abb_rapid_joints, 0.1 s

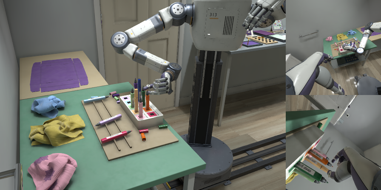R joints 37 63 -87 129 -45 -94 18, 462 -352 955, 51 -86 -2, 86 51 -2, 16, tips 15 25 124, 16 68 126, 6 43 74, -10 40 66, -21 39 59. L joints -34 133 60 113 145 -55 5, 401 79 1253, -31 -16 -94, -60 80 6, 96, tips 15 12 123, 21 -106 124, 4 -106 125, -13 -107 122, -28 -104 102. Torso joints 727. Base. Camera 1503 -284 1456, -89 -8 -45, -9 100 0
T_ROB_R: MoveAbsJ [36.8,63.5,-87.5,128.7,-45.2,-94.4,18.4], vmax, fine, tool0;
T_ROB_R: g_MoveTo 16.1;
T_ROB_R: Set_thumb [15.2,24.8,124.5];
T_ROB_R: Set_index [15.6,68.3,125.9];
T_ROB_R: Set_middle [6.3,43.5,74.0];
T_ROB_R: Set_ring [-9.6,40.2,65.9];
T_ROB_R: Set_little [-21.1,39.1,59.3];
T_ROB_L: MoveAbsJ [-34.3,133.5,60.0,112.7,145.3,-55.1,5.0], vmax, fine, tool0;
T_ROB_L: g_MoveTo 96.0;
T_ROB_L: Set_thumb [15.0,12.0,123.1];
T_ROB_L: Set_index [21.1,-105.6,124.2];
T_ROB_L: Set_middle [4.0,-106.2,125.3];
T_ROB_L: Set_ring [-12.5,-106.9,121.5];
T_ROB_L: Set_little [-28.1,-104.4,102.2];
Set_torso [726.5];
Set_base [0.0,0.0,0.0];

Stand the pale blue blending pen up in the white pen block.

T_ROB_R: MoveAbsJ [39.5,73.0,-84.8,134.7,-37.4,-84.7,19.8], vmax, fine, tool0;
T_ROB_R: g_MoveTo 16.0;
T_ROB_R: Set_thumb [15.2,24.9,124.5];
T_ROB_R: Set_index [15.4,68.5,125.9];
T_ROB_R: Set_middle [6.1,43.6,73.9];
T_ROB_R: Set_little [-21.3,39.5,58.9];
T_ROB_L: MoveAbsJ [-34.2,133.5,60.0,112.8,145.3,-55.1,5.1], vmax, fine, tool0;
